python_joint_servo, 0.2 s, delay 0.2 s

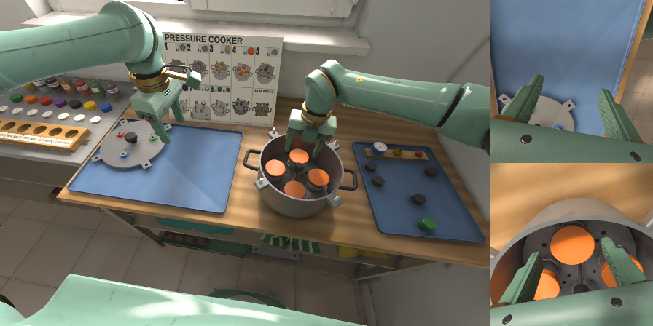R joints 94 23 -98 81 -120 95 37, 544 -104 878, -1 2 -100, -12 -99 -2, 71. L joints 101 51 -90 107 127 -110 -6, 485 241 975, 1 -1 -100, -99 13 -1, 66. Torso joints 291. Base. Head 8 54. Camera 158 10 1316, 58 8 -81, 14 -99 0
right.servo_j([1.646, 0.395, -1.708, 1.415, -2.102, 1.655, 0.644])
right.gripper.move(0.071)
left.servo_j([1.768, 0.885, -1.573, 1.863, 2.217, -1.921, -0.097])
left.gripper.move(0.066)
torso.move(0.291)
base.move(0.000, 0.000, 0.000)
head.move(0.141, 0.944)

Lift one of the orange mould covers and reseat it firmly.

right.servo_j([1.616, 0.394, -1.714, 1.407, -2.114, 1.626, 0.655])
